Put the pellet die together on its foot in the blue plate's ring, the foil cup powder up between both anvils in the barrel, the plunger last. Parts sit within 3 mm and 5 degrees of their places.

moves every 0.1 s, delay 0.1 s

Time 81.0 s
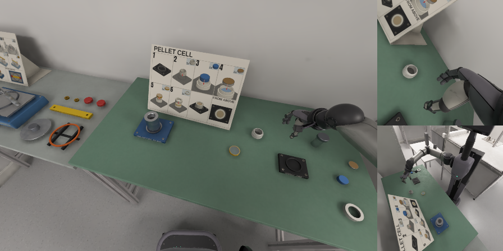C552 R600619340500600500507500600053t513507605i520572606m505572605r492534555e611575243

R575503499500510500500
R572506499500510500500
R566510499501509499500
R550513499501507499500
R533515499
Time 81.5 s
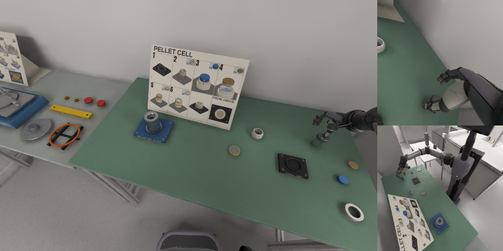C552 R629621340499600500520500598053t513507605i520572606m505572605r492534555e611575244

R517512500
R507507500
R502503500
hold
hold
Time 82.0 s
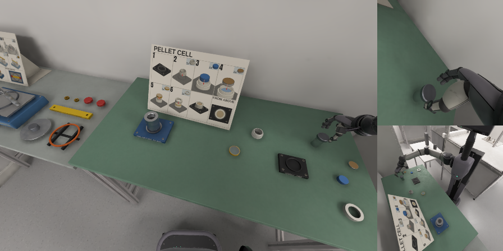C552 R638626339500600500523500597053t513507605i520572606m505572605r492534555e611575246

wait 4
R498499500
hold
hold
hold
R499505500
R498511501t500502500i500497500m500496500
